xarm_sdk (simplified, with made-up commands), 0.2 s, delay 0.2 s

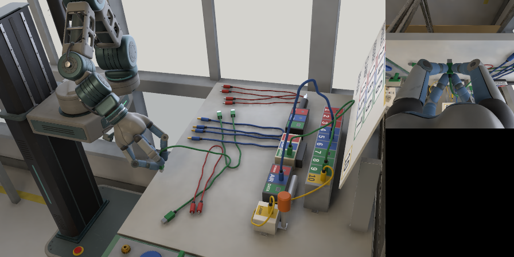R 474 -202 932, 59 0 -81, 57 71 42, 12, tips 0 -18 156, 19 0 156, 0 12 153, -12 0 153. Base. Camera 953 -899 1634, -37 72 -59, 92 38 -12
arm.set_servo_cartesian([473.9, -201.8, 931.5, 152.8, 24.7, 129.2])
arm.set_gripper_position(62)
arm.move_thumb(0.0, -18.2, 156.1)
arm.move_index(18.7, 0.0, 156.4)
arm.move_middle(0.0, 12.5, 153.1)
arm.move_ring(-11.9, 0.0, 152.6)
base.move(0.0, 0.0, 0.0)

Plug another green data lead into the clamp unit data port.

arm.set_servo_cartesian([512.7, -197.2, 970.9, 152.3, 24.6, 129.0])
arm.set_gripper_position(0)
arm.move_thumb(0.0, 6.8, 141.1)
arm.move_index(-18.3, 0.0, 129.4)
arm.move_middle(0.0, -15.5, 132.1)
arm.move_ring(15.2, 0.0, 132.6)
base.move(-0.1, 0.0, 0.0)
